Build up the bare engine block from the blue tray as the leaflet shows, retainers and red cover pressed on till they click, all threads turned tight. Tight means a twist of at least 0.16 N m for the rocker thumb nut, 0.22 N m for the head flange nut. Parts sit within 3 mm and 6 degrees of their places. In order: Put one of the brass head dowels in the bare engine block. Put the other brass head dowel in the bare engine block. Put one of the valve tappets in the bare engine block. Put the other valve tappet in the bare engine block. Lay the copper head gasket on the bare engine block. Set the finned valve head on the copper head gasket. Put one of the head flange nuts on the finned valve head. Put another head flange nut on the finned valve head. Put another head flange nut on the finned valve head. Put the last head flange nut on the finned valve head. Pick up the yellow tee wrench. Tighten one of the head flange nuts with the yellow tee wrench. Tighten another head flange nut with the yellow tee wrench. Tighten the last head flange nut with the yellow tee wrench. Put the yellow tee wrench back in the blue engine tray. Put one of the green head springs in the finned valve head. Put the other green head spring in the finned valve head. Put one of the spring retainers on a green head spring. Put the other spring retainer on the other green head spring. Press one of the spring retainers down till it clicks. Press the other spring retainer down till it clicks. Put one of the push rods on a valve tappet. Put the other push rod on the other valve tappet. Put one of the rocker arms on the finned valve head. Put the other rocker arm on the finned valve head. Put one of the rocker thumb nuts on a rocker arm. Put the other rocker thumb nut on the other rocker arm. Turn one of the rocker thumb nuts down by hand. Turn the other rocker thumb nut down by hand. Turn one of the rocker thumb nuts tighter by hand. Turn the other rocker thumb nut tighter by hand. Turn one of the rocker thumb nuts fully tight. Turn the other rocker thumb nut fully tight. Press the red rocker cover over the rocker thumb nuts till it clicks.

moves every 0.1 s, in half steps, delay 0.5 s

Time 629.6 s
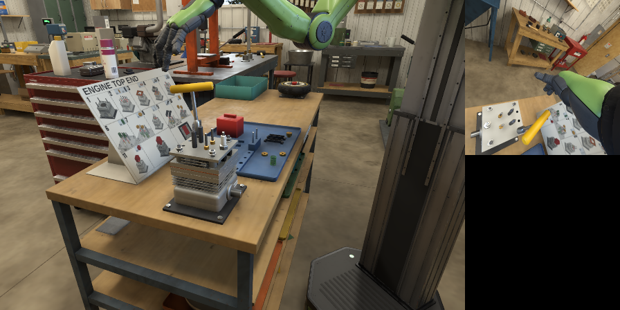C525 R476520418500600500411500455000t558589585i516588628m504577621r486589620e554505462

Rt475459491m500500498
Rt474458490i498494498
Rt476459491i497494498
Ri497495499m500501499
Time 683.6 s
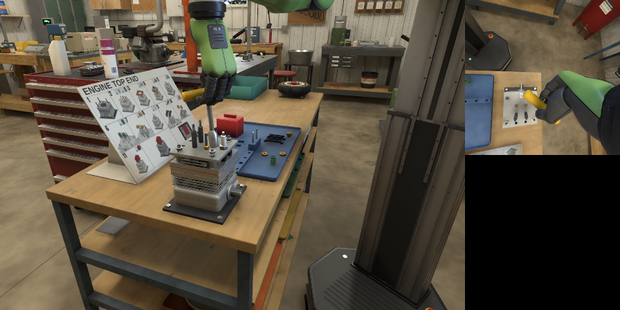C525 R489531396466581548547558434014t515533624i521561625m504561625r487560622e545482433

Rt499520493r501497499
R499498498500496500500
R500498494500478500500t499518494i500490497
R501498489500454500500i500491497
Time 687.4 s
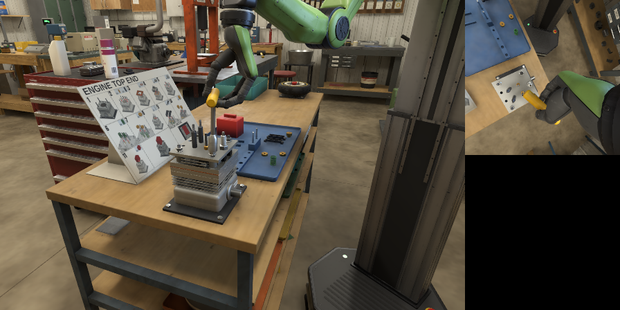C525 R491534397435575488575566500014t514532624i521561625m504561625r487560621e556501441

R491496490506538494500
R496498493505548496500
R499498496502560499500
R499498498502568499500
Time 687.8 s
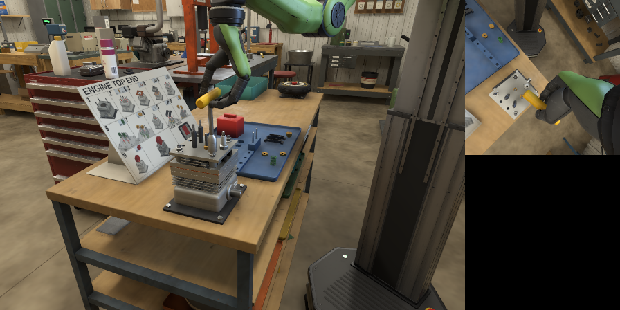C525 R489534396440580507578560482014t514532624i521561625m504561625r487560622e551493437

R499498498502572499500t499514496i500494498
R499498498502576499500
R501498497502568499500
R504500499500522500500
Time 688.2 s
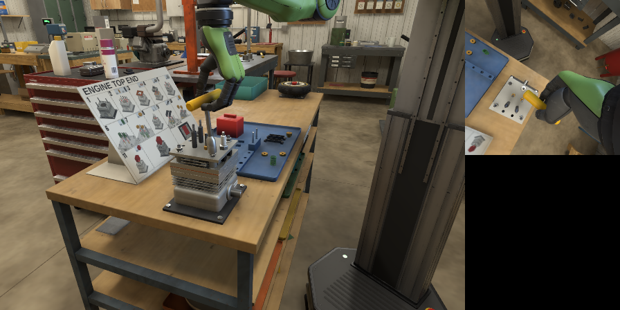C525 R488534395450582529570558459014t514532624i521561625m504561626r487560622e546485434

R506500500498472501500t498513496i500494498m501493497
R507500502498450501500t498512496
R505500503498456501500i500495498
R503500501500494500500
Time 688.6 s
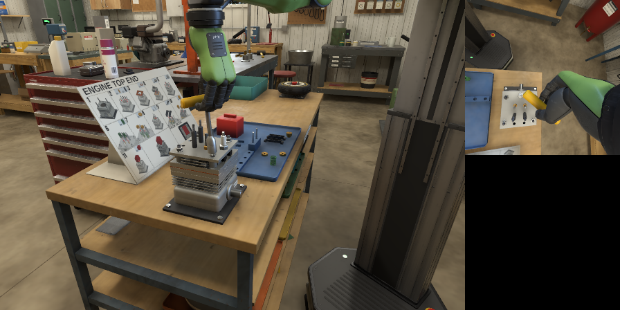C525 R488534395469581550545559432014t515532624i521561625m504561626r487560622e544480432

R499500498502530499500
R497500499502524499500t498515495i500492497m500492496
R500498500502500499500t498516494r501498500
R503498501500490500500t499518494i499491497m500491496
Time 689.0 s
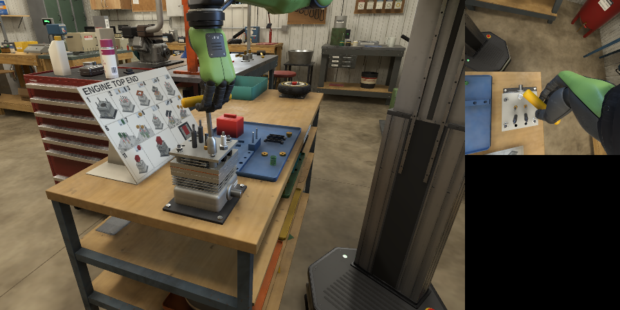C525 R489534395463581545551558437014t515532624i521562625m504561626r487560622e545483433

R503498501500494500500t499519493i499490497
Rt499521493i499489497m501490496r500497499
Rr500496499
Rt499515495i500492497m501492497r500497499
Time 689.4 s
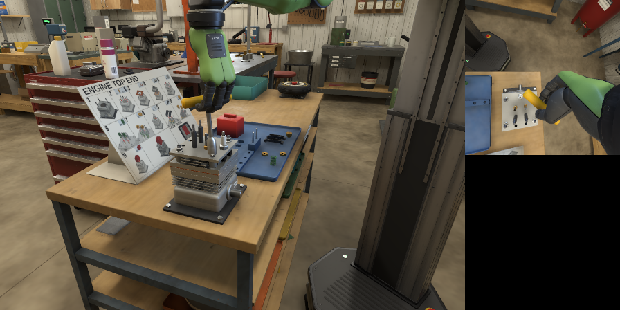C525 R488535395468581549545558432014t515532624i521562625m504561625r487560622e544481433

Rt500505498i500497499m500497499r500499500
Rt500499500i500501500m500501500r500501500
Rt500498500i500502500m500502500r500503500
Rt500497500i500503500m500504500r500504500
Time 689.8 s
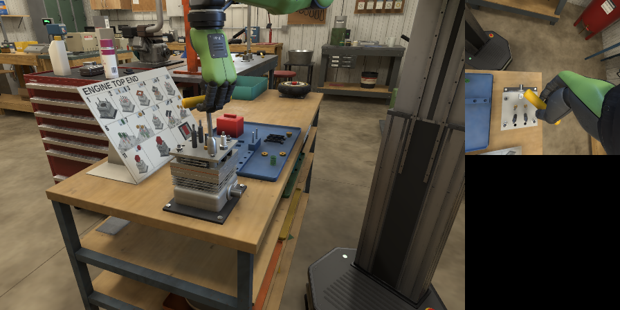C525 R489535395466581548548558434013t515533624i521562625m504561625r487560622e545481433

Rt500496500i500504500m500504500r500505500
Rt500489500i500512500m500513500r501511500
Rt500481500i500519500m500519500r501517500
Ri500515500
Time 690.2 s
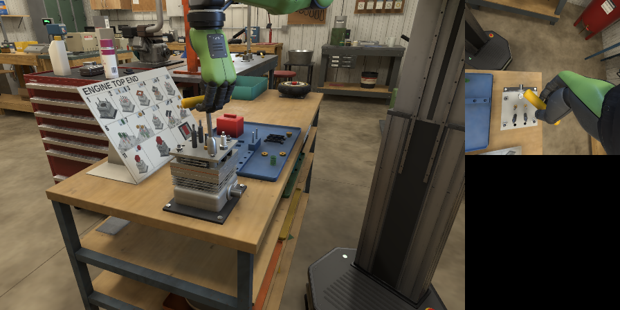C525 R489535395466581548548558434016t515531624i521562625m504561625r487560622e544481433

Rr500512499
hold
hold
Rm500501500
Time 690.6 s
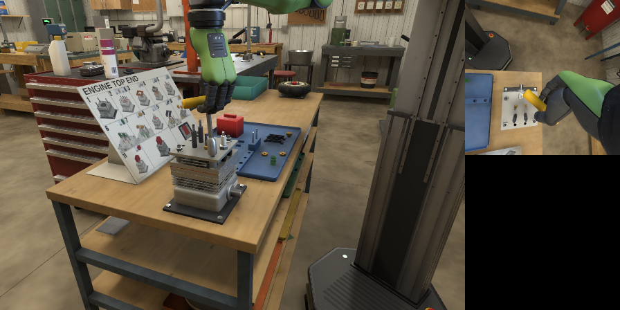C525 R489534395466581548548558434034t515523624i521572625m504572626r488570622e544481433

hold
hold
hold
hold
